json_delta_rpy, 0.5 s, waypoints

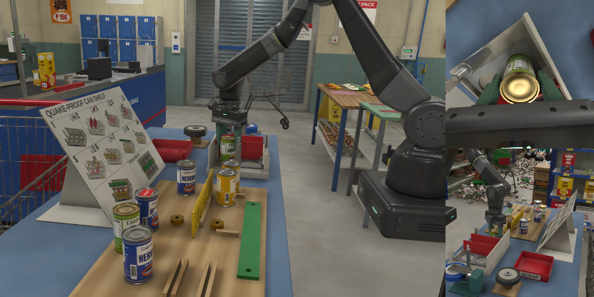R 576 -211 87, 0 -1 -100, 88 -48 0, 59. Base. Camera 487 913 419, 9 -95 -29, -99 -11 4

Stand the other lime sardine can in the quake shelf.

{"arm": {"position": {"x": 2.3, "y": 9.6, "z": 52.3}, "rotation": {"roll": 0.0, "pitch": -0.1, "yaw": 0.0}}, "base": {"forward": -0.1, "left": -0.2, "turn_left": 0.0}}
